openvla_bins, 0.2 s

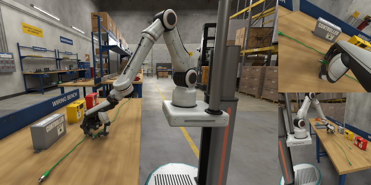R -218 222 701, -2 100 4, -98 -3 21, 15, tips 24 41 155, 25 93 157, 9 62 105, -14 57 94, -30 56 85. Base. Camera 362, 0 -98 -20

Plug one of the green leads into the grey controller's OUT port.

127 130 129 128 128 128 28 128 128 128 128 128 128 128 128 128 128 128 128 128 128 128 128 128 128
